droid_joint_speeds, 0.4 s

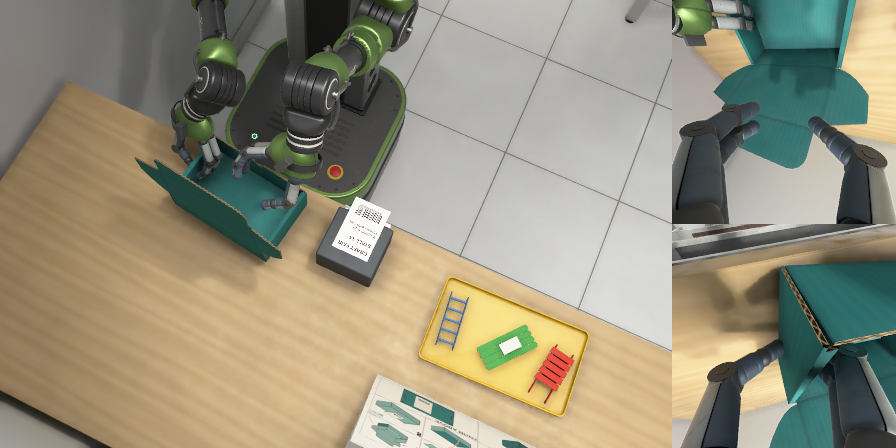R joints -34 1 93 -37 -93 -46, 507 -29 32, 46 18 -87, 0 98 20, 4, tips 0 -7 141, 12 15 145, -12 13 146. L joints -3 5 125 -11 -94 -99, 560 154 248, 41 -50 -76, 41 85 -33, 53, tips 0 36 145, 12 -35 147, -12 -34 147. Torso joints 723. Base. Camera 954 470 1489, -30 -12 -95, -43 90 2

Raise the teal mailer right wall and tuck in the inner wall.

[0.01, 0.15, -0.17, 0.00, 0.04, -0.01, 1.00, 0.000, 0.000, 0.000, 0.000, 0.000, 0.000, 0.000, 0.000, 0.000, 0.18, 0.27, -0.05, -0.61, -0.06, -0.22, 0.58, 0.000, 0.000, 0.000, 0.000, 0.000, 0.000, 0.000, 0.000, 0.000, 0.000, 0.000, 0.000, 0.000]
